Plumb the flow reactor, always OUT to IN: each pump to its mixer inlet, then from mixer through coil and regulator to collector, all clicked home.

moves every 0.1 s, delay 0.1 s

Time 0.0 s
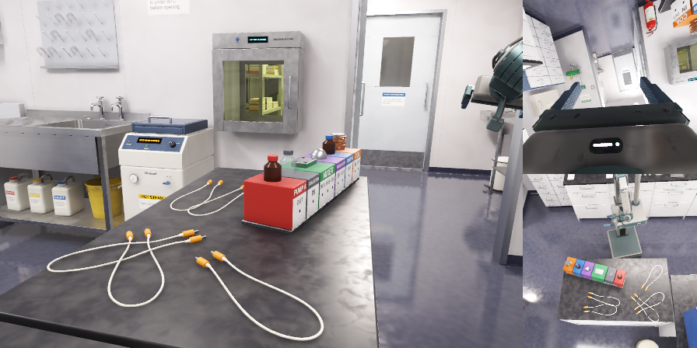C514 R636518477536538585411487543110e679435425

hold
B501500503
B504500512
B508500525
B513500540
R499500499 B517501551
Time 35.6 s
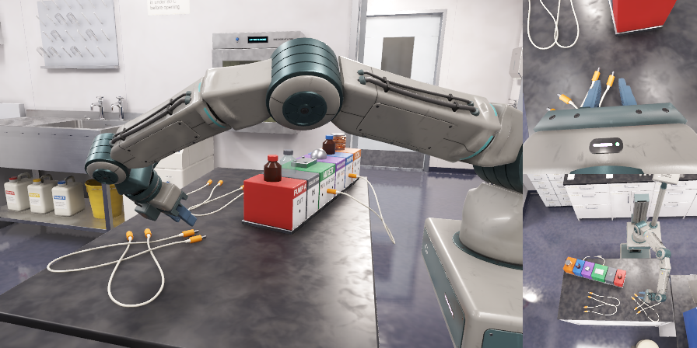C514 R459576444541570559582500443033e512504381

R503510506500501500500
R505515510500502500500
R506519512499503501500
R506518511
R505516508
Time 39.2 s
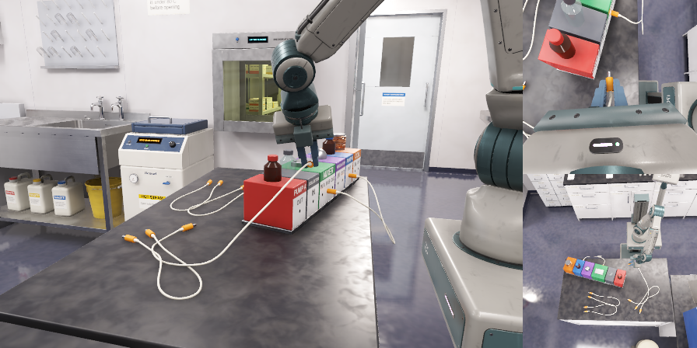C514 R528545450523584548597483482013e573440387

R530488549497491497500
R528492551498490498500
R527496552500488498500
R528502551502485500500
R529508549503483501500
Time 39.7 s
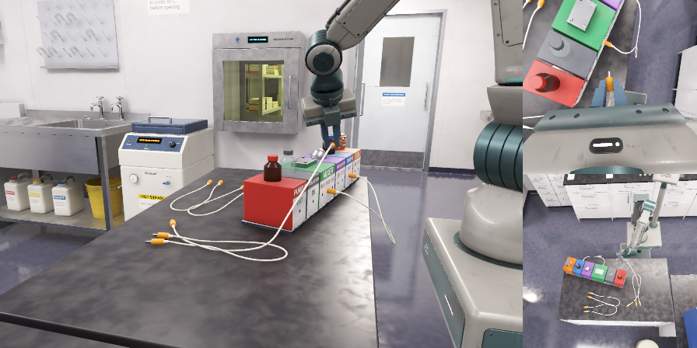C514 R543540474520586547597478500013e583437398

R528513544504481503500
R524516538504481504500
R521517530504482505500
R518516524503484505500
R514515519503486505500
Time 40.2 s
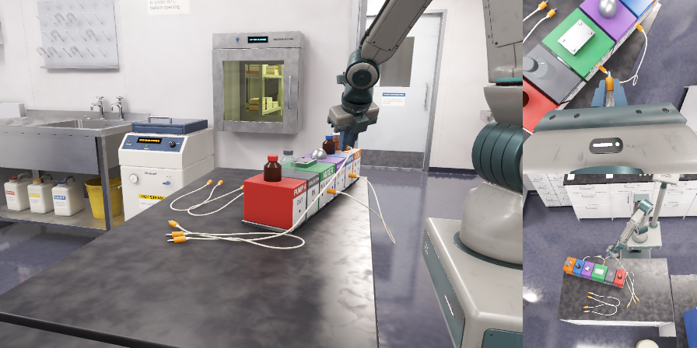C514 R556546494499583555594482529013e584437404

R512513515502488504500
R510511512502490504500
R509510511501491504500
R509511511501491504500e502503521
R512516515501488505500e495507529
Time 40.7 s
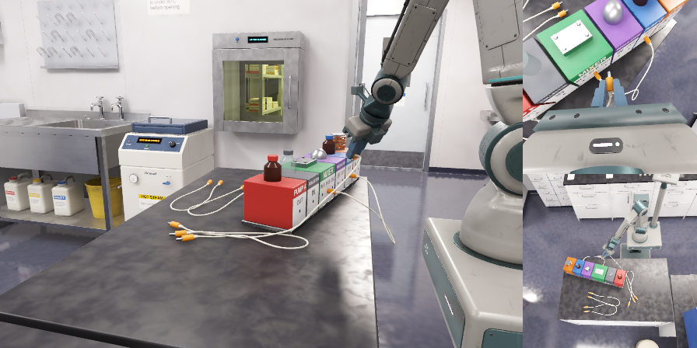C514 R562552502482581556587487547013e586438414

R515522518501484506500e488512540
R518525522501481507500e487518551
R517527522501481508500e488524556
R515529522501481508500
R514530523501481507500
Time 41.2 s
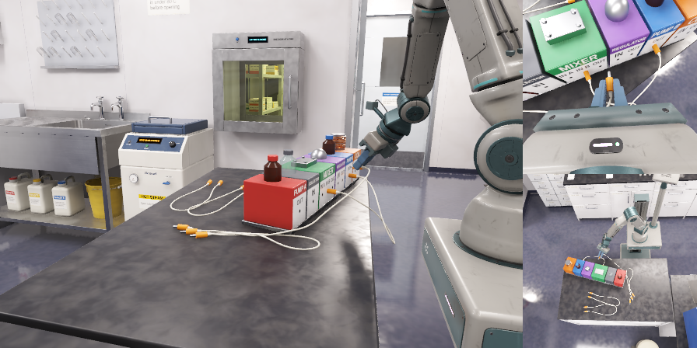C514 R569563511459576549573495569013e581445434

R512531524501482506500
R508531523501484505500
R502526517501490504500
R497518511501495502500
R496509505
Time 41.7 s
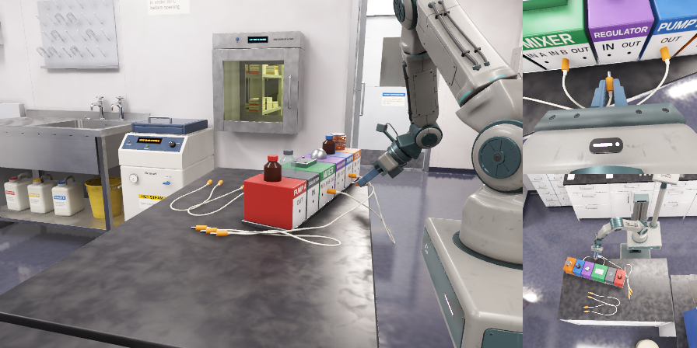C514 R573578522439571536551500586013e581463461

R499503502500499500500
hold
hold
hold
R493498503
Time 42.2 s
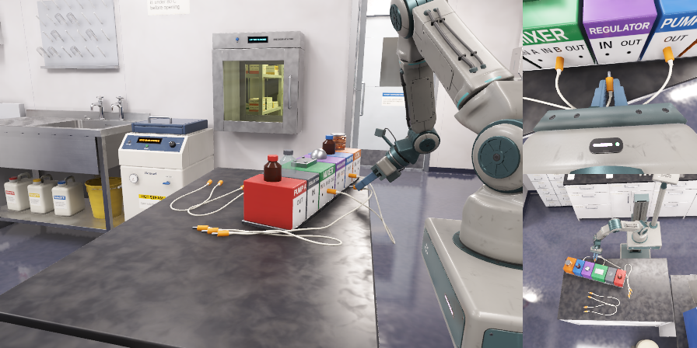C514 R573580523438570535549500587013e581465464

R487496506
R483495508
R484496507
R486498507
R488499506
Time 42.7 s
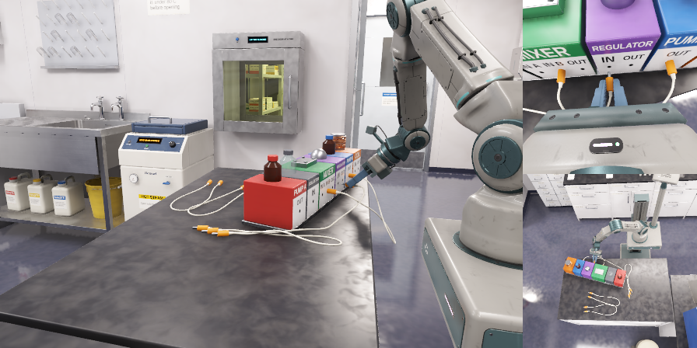C514 R566579526438570535549500587013e578465463

R490499506
R491499505501500501500
R492499504
hold
hold
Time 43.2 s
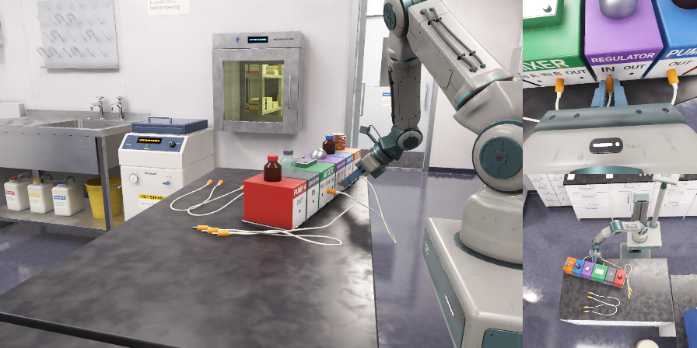C514 R563579528438570535550500587013e577465463

R492498503
R488498506501500502500
R485498508
R483497509502499503500
R485497507
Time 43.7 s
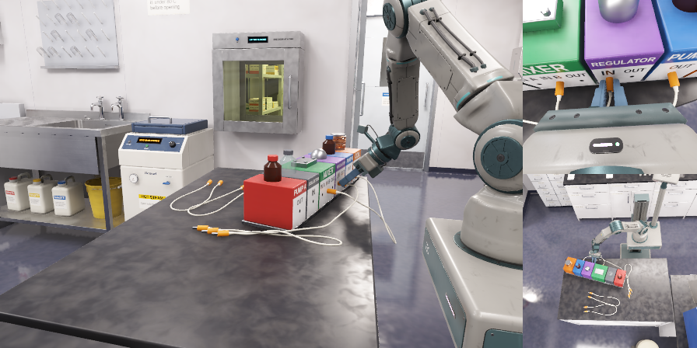C514 R562579529439571535550501587013e576466463

R485497507
hold
hold
R484497508503499504500
R483497509
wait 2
R492498503502499502500
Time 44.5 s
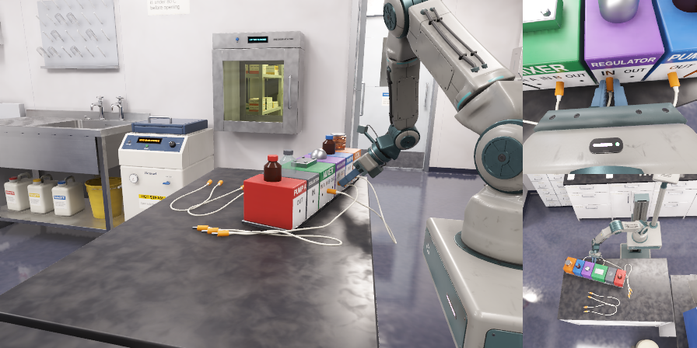C514 R562579529439571535550500587013e576466463

R500499499501499500500
R502500498
R502500498500500500500
hold
R501500498
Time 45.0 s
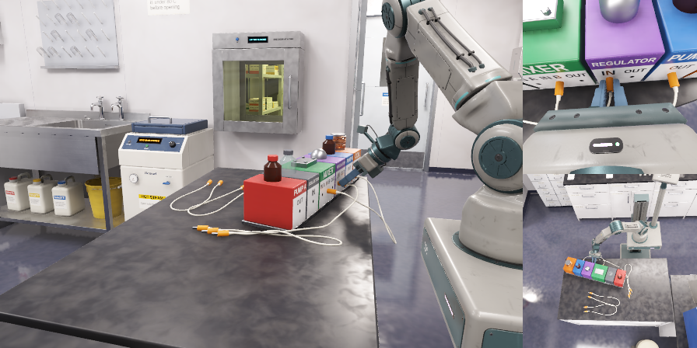C514 R562579529439571536550499587013e576465462

hold
R502500498499499500514
hold
hold
hold
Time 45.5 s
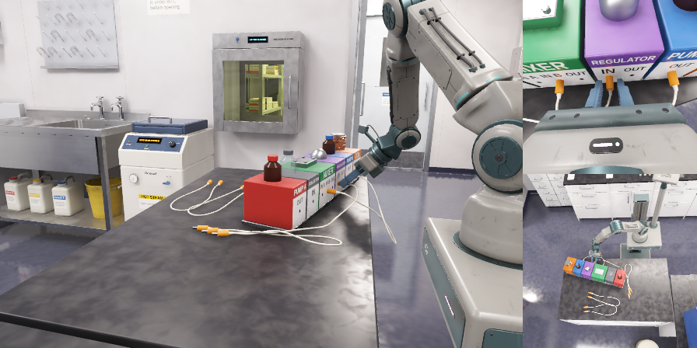C514 R563579529439571535549500587027e576465463

R501498498
R505494495
R511487489500498500500
R517480481500495500500
R517478472500491500500
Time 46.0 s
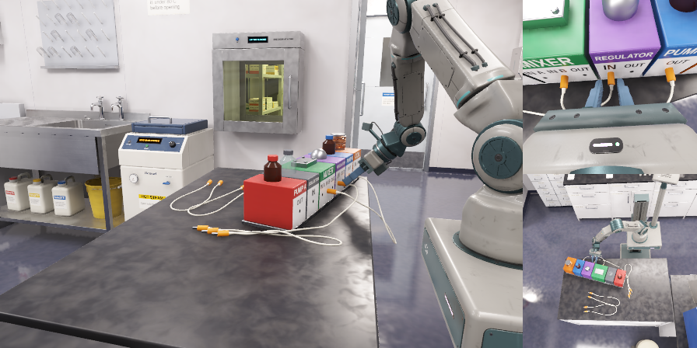C514 R566575526438571534548500588027e578463461

R512480464500486500500
R504485461500482500500
R498489462500480500500
R493492463500480499500
R490495463500480499500
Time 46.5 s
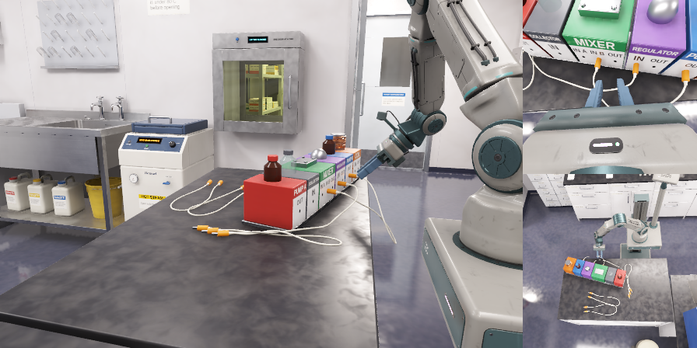C514 R569567508431571517523500597027e583455453

R489496463500480499496
R488497464499480500500
R487497464499480500500
R485498463500480500500
R485499462500480499500
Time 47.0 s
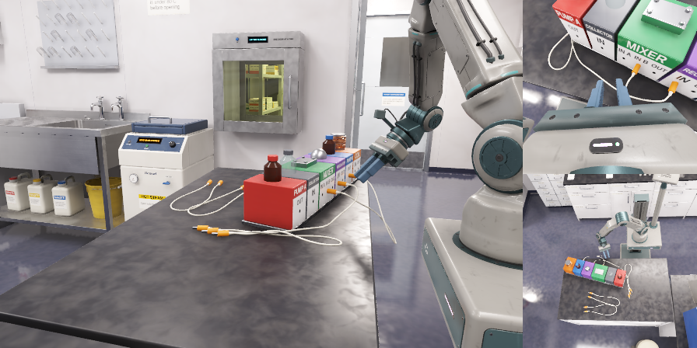C514 R563565490430571492489500599023e583452448

R484499462500480499500
R484499463500480500500
R483501462500480500500
R484502463500481500500
R484502464500481500500
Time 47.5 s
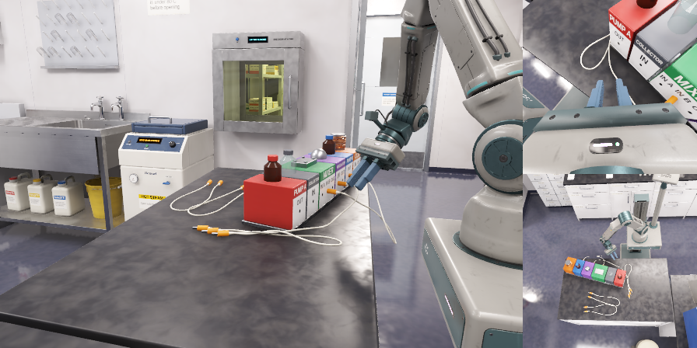C514 R555565471438572470456499590023e580449443

R484502464499481500500
R484503464499480500500
R485505465500480500500
R485507466500480500500
R486511468500482500500
